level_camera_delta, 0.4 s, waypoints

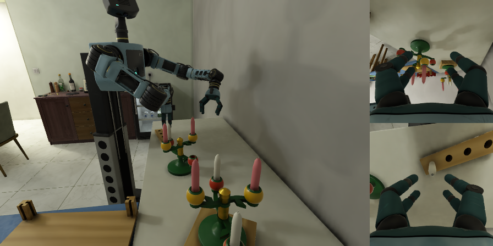R -118 400 1050, 0 100 0, -3 0 100, 49, tips 19 -32 131, 19 33 131, -19 33 131, -19 -32 131. L 132 297 969, -22 82 -53, 92 -1 -39, 70, tips 18 43 131, 19 -43 131, -19 -43 131, -19 43 131. Base. Camera 532, -1 35 94, 100 2 0

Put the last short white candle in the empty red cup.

R500530503500500500484t500509500i500492500m500491500r500508500 L500500499500500500501t500500500i500500500m500500500r500501500 B500500500
